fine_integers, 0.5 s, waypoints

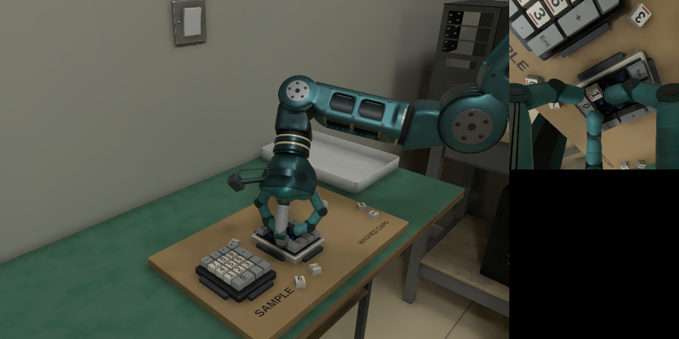R 499 51 915, 0 1 -100, 5 -100 -1, 26, tips 0 -21 136, 19 11 137, -18 11 136. Base. Camera 361 683 1350, 27 -86 -43, -95 -30 0
49909,5056,91489,-31345,-818,-72,2641,0,-2149,13610,1880,1085,13652,-1847,1066,13597,0,0,0

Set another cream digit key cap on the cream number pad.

49112,6574,91791,-31300,2192,51,2719,0,-2164,13615,1914,1128,13651,-1881,1109,13595,4,0,1
